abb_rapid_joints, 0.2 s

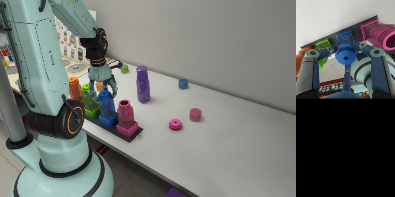R joints -21 -10 142 -4 41 165, 236 93 158, 0 0 -100, -78 -62 0, 50, tips 0 -32 146, 31 10 145, -25 22 146. Torso joints 276. Base. Camera -244 -507 671, 64 49 -59, 58 -81 -5
MoveAbsJ [-21.1,-9.7,141.7,-4.1,40.5,165.4], vmax, fine, tool0;
g_MoveTo 49.6;
Set_thumb [0.0,-31.9,145.7];
Set_index [31.2,10.4,145.4];
Set_middle [-25.2,22.5,145.6];
Set_torso [275.8];
Set_base [0.0,0.0,0.0];

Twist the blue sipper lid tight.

MoveAbsJ [-21.1,-8.9,142.0,-4.3,39.5,166.6], vmax, fine, tool0;
g_MoveTo 34.2;
Set_thumb [0.0,-15.0,139.8];
Set_index [2.2,12.4,136.4];
Set_middle [-11.2,-6.5,134.6];
Set_base [-0.1,0.0,0.0];
